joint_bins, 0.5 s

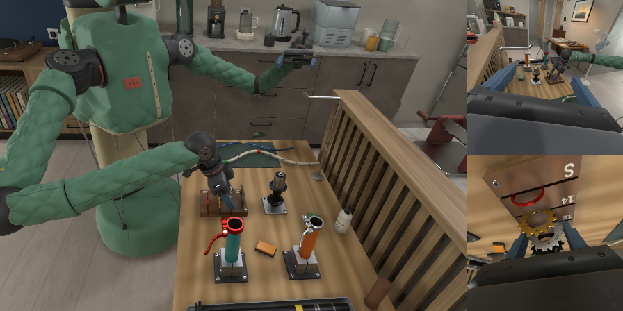R joints 68 44 -67 116 -110 78 -161, 748 -92 822, 30 32 -90, -74 67 0, 67. L joints 22 58 9 124 117 -54 146, 637 342 1116, 44 -89 -7, -89 -43 -12, 110. Torso joints 500. Camera 1176 -598 1468, -52 62 -59, 73 68 7

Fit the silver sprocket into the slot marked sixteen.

128 128 128 128 128 128 128 210 128 128 128 128 128 128 128 255 128
